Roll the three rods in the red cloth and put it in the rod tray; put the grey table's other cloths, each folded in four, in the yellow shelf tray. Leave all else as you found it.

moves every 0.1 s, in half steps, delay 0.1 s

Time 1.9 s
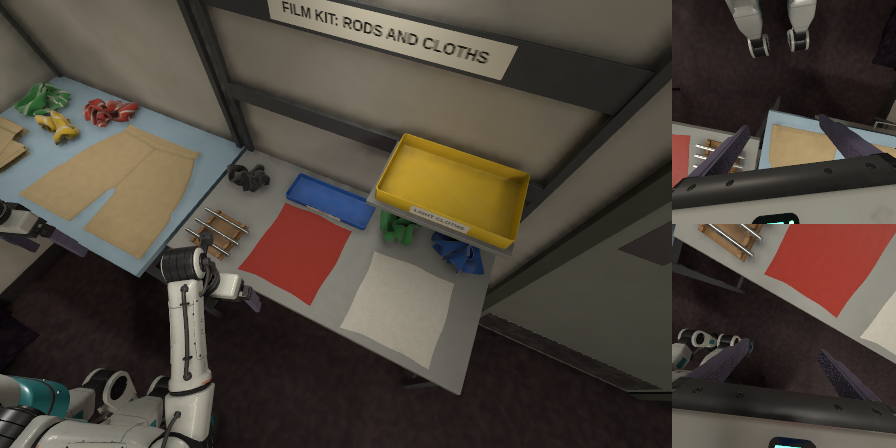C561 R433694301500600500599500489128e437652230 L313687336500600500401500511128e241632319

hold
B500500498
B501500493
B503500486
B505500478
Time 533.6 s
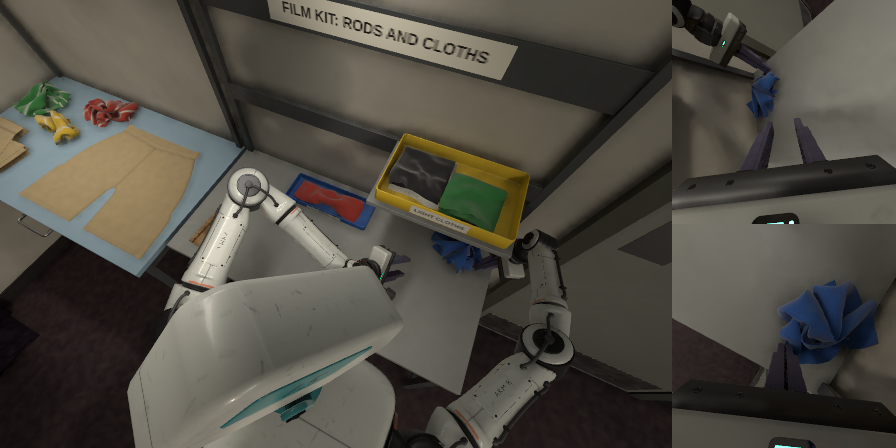C561 R619743343483597515505486599002e599659267 L551717335565567535467567433039e451638349

R498486490502504502500
R499480486502504502500
R498480482504504501500
R495478476505504503500
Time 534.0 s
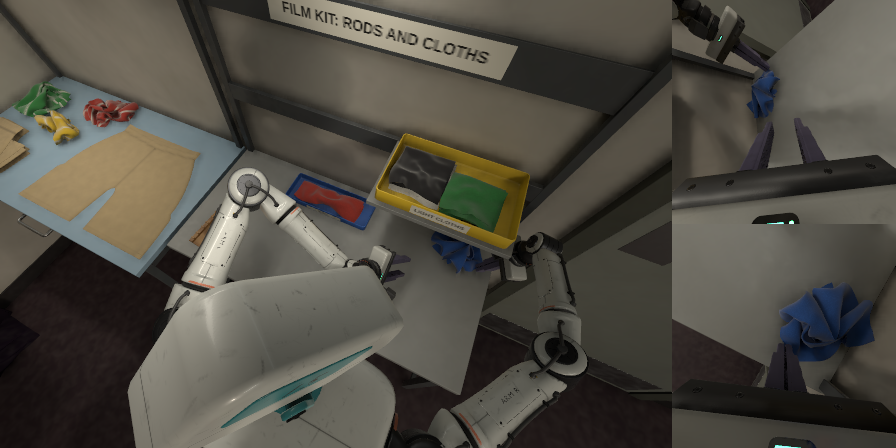C561 R618740341483597517508484598002e601657263 L551717335565567535467567433039e451638349

R492476471505504503500
R490476469507504503500
R489480465507504503500
R489484467505504503500
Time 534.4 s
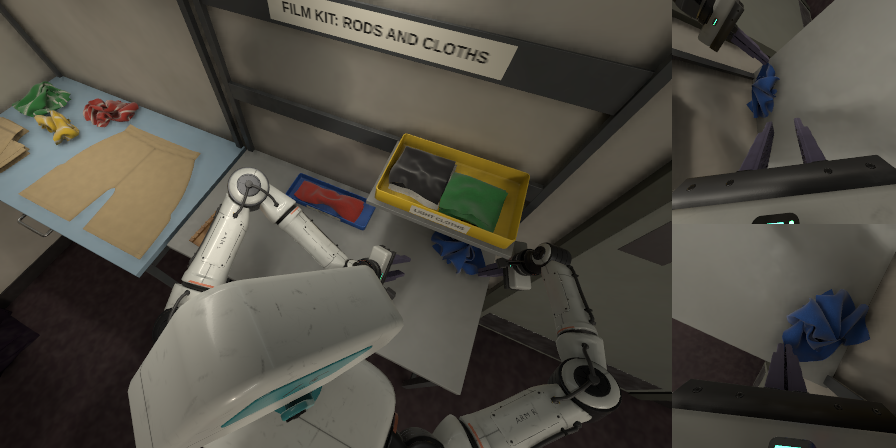C561 R616735334482596522511479597002e607653251 L551717335565567535467567433039e451638349

R488488470505502503500e511486453
R489492476504502501500
R492496479502502502500
R495500485
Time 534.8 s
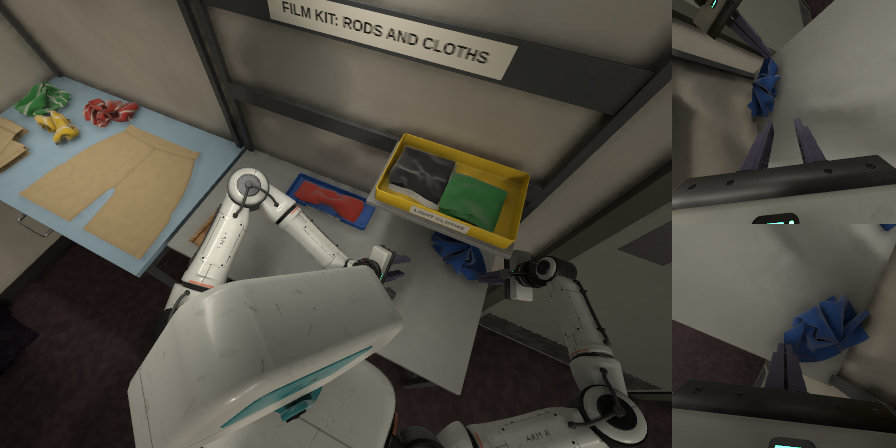C561 R614732328481595526514476596002e609650241 L551717335565567535467567433039e451638349

R496500491
hold
R500498498500502500500
hold
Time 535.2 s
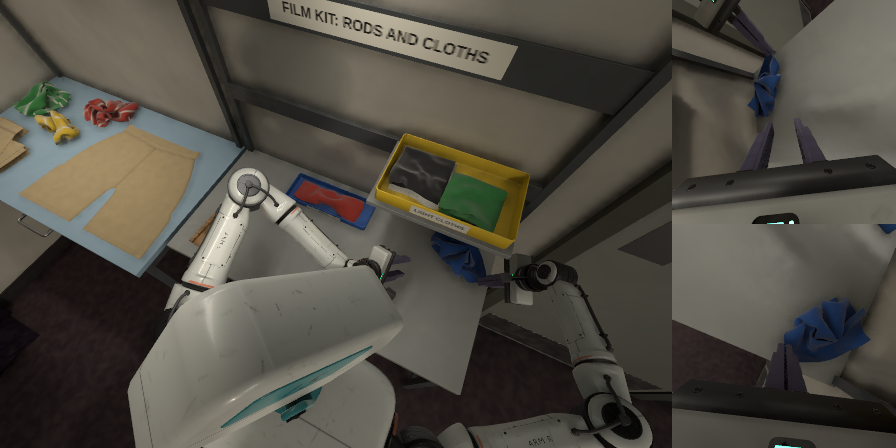C561 R613732327481595526514476596002e610650238 L551717335565567535467567433039e451638349

hold
hold
hold
hold
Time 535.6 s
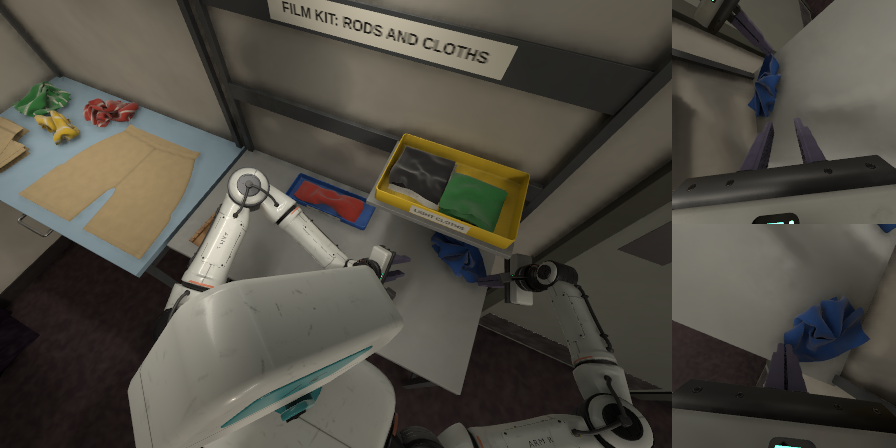C561 R613732326481595527515476596002e610650238 L551717335565567535467567433039e452638349

hold
R496500493502500500500 L494500499498502500500
R493500485502502500500 L486498501
R490498482 L482496502498502498500
R488498482500502500500 L480496502496502499500
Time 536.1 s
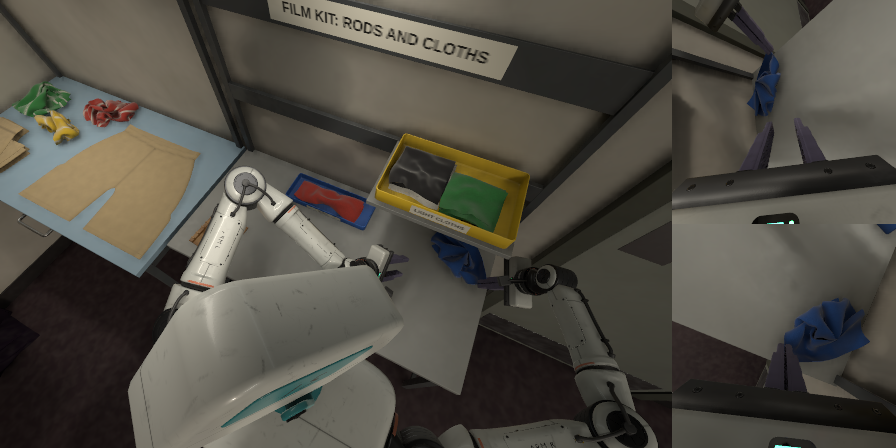C561 R612732324482594528515475596002e610650235 L549716335565568534466566433039e450638350

R487498478500504500500 L476498503494502499500
R487496474502504500500 L470496502494502499500
R484494473502504500500 L464496503494502499500
R482494469502504502500 L458496504492504500500
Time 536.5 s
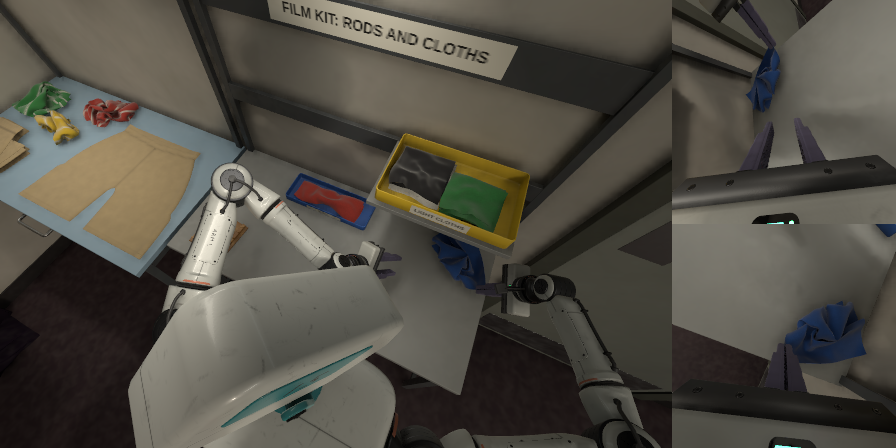C561 R610731319483594529518474595002e611650229 L543715335566569530466563431039e442637352

R479494465502506502500 L450494506490504500500e434486505
R475490464502506500500 L444494507488504500500e427482500
R472486463502506500500 L436494509486506501500
R470484463502508500500 L431494512485506499500
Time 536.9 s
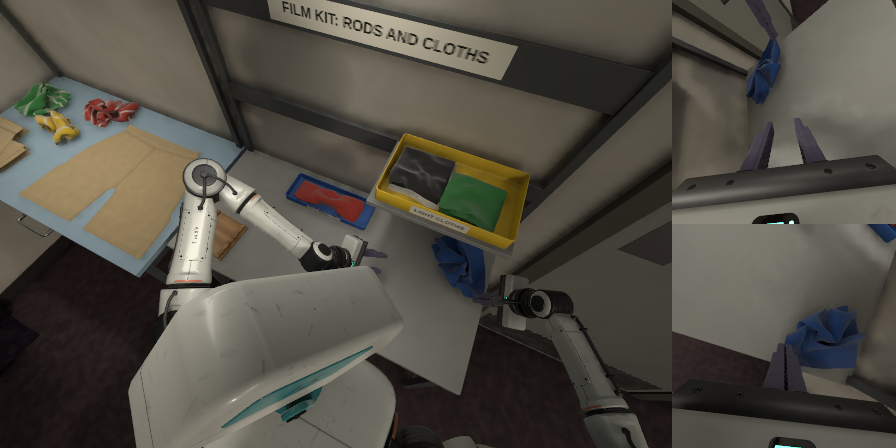C561 R604730312484594531522472594002e611651219 L531714337567571522464558427039e428635353

R469482465502508500500 L423492513483506497500
R467478468500508500500 L418494516483508497500
R460470473498508498500 L414494519485508495500e376510462
R453466477496508499500 L414494521486508493500e370528452
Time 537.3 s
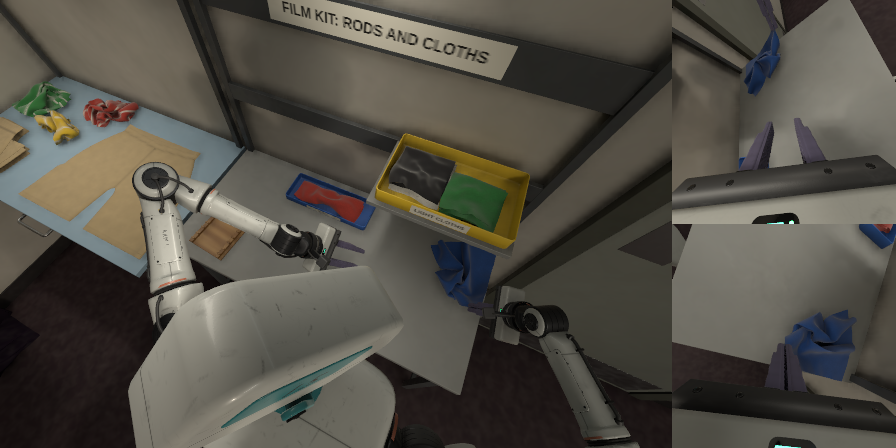C561 R598725304487593534528471592002e609653208 L514713340570571510461549422039e403634349

R448460484495506497500 L419496522488506492500e381538446
R447456490495506497500 L427496523488506492500e401552444
R442452495496506499500 L427498523488506492500e406568437
R431442502496508499500 L415498525486508491500e412576426
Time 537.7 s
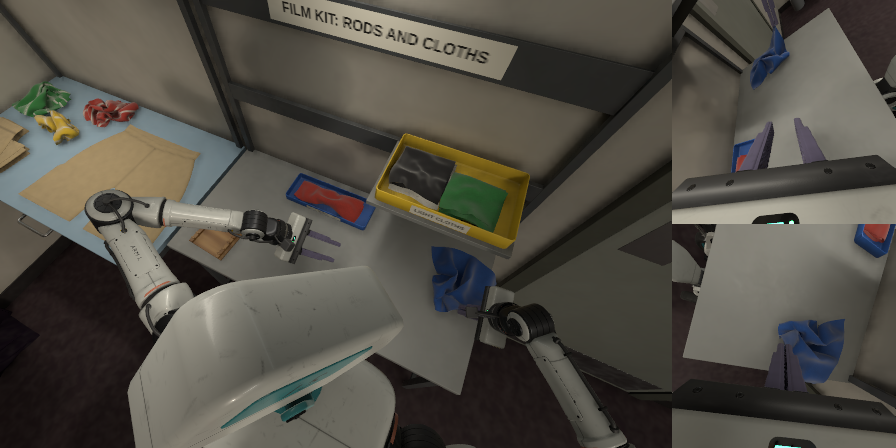C561 R586716301491594532532473591002e609651207 L497711345575566500461545420039e377643338

R422434507493508497500e505450554 L405498527486510491500e427562419
R422432516493508497500e500438569 L404496529485510489500
R425434523495508497500 L410498528484508489500
R426434527497506496500 L416498527480500492500
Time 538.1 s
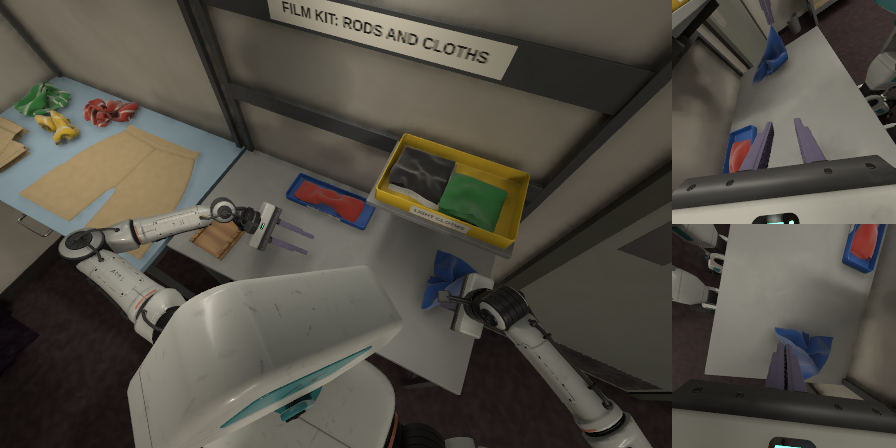C561 R570701304496596528537475590002e609641217 L476711351580559489460539417039e361656321

R424432527497506496500 L420500526474494493500
R422432530497506495500 L425502525472490493500
R421434532497506495500e453422583 L434502525475488495500
R421436534497506496500e445424574 L439500522475488497500
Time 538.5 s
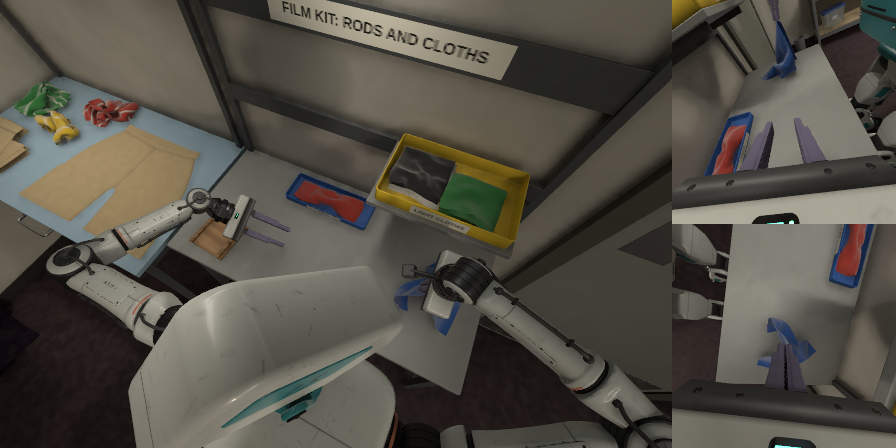C561 R553686310502597526540476588002e604627235 L459710357584551483467525409039e356659313

R423440536499504496500 L445500519477490496500
R425446535499504496500 L453502518481492498500
R427450535499504494500 L460502516485492499500
R430454536499504494500e427454555 L468500513487494498500
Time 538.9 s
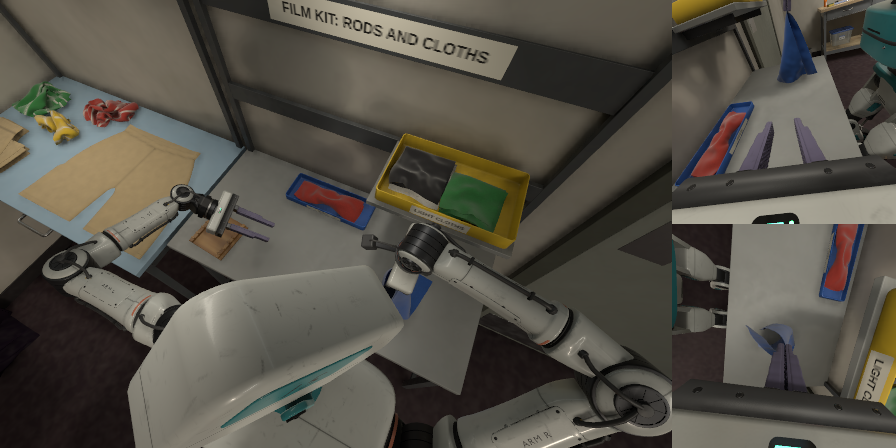C561 R536674318506597524543476587002e591612252 L448710361587546482474511404039e355659310

R432458538499502496500e426462549 L472500512487494498500
R436462537499500496500e429470545 L477500509489496498500
R442466534499500496500 L481500508491496498500
R445468533499502496500 L485500507494496499500
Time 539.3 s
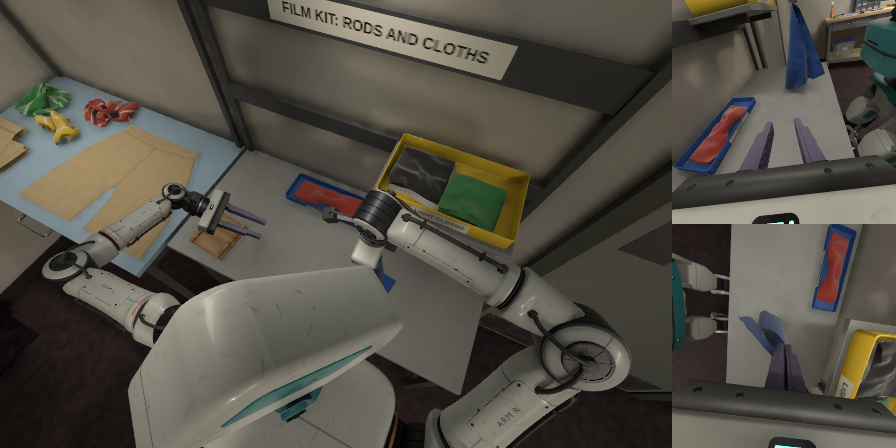C561 R521665326511597522543475587002e575603263 L442710363588543481478503402039e354660309

R449472533499502496500 L487502505496498499500
R453476530501500496500 L493500504
R457478529501500496500
R462480526e447492519
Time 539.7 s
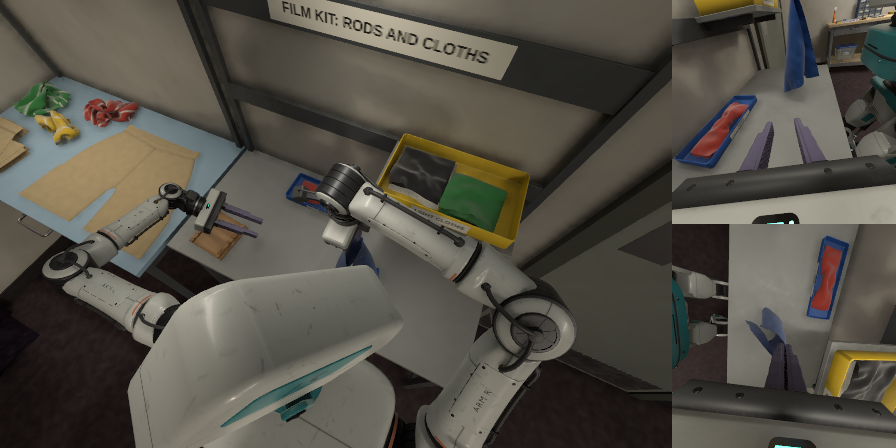C561 R510659332514597521542475587002e561601271 L440710364589542482480500402039e354659310

R466484523500502498500
R471486520 L500500500
R473490518500500498500
R477490517
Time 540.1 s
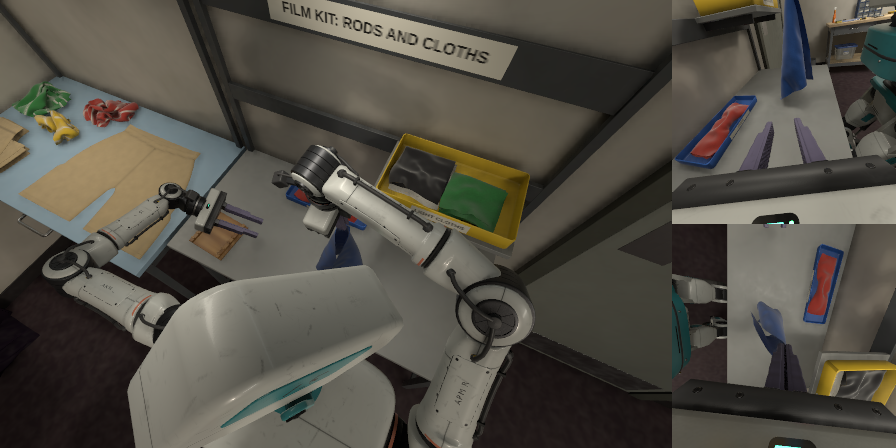C561 R503655337516597520543475587002e551600275 L440710364589542482480500402039e354659310

R480492514
R484494511502500498500
R486494511
R486494511
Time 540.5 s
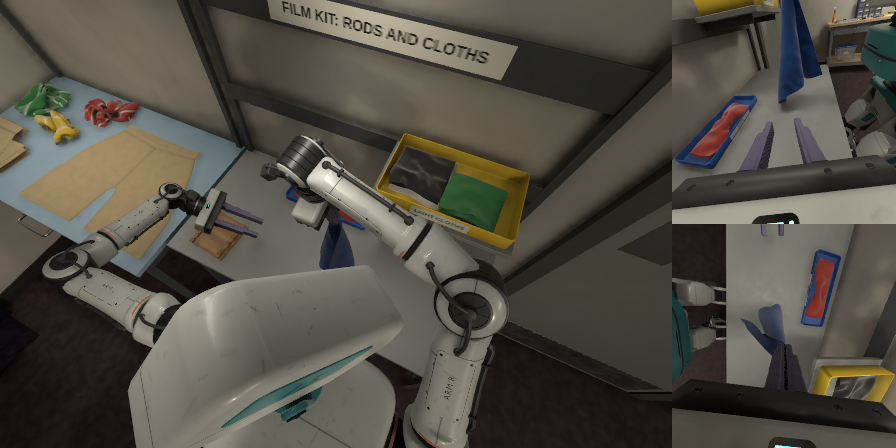C561 R499653340517596521542474587002e544601278 L440710364589542482480500402039e354659310

R489496508
R495498503
R498498500500502500500
hold
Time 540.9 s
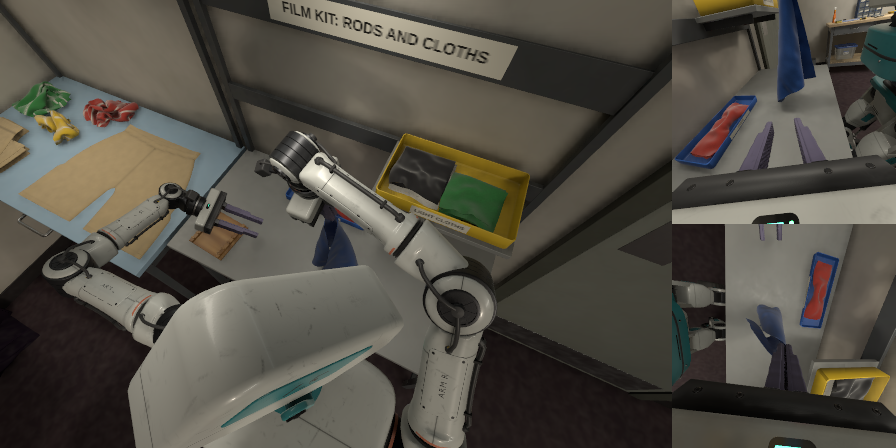C561 R497653341518596521542474587002e541601279 L440710364589542482480500402039e354659310

hold
hold
hold
hold
